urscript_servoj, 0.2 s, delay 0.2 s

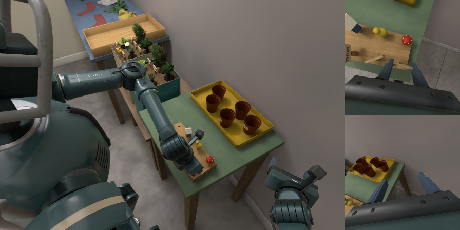R joints 87 79 -105 107 -130 15 39, 557 -342 204, 81 30 -50, 34 -94 -2, 82. L joints 79 -5 -103 95 -124 82 101, 385 -115 93, 38 -4 -93, -10 -100 1, 47. Torso joints 436. Base. Camera 136 -352 770, 37 54 -75, 79 -61 -5
servoj([1.5108, 1.3708, -1.8398, 1.8720, -2.2712, 0.2596, 0.6772]) # right
rq_move(66) # right
servoj([1.3830, -0.0807, -1.8049, 1.6637, -2.1705, 1.4292, 1.7580]) # left
rq_move(147) # left
set_torso([0.436])
set_base([0.000, 0.000, 0.0000])

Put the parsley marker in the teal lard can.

servoj([1.5108, 1.3702, -1.8392, 1.8723, -2.2721, 0.2609, 0.6782]) # right
servoj([1.5188, -0.0122, -1.6499, 1.7707, -2.0219, 1.5507, 1.7095]) # left
rq_move(165) # left
set_base([0.000, 0.000, 0.0002])
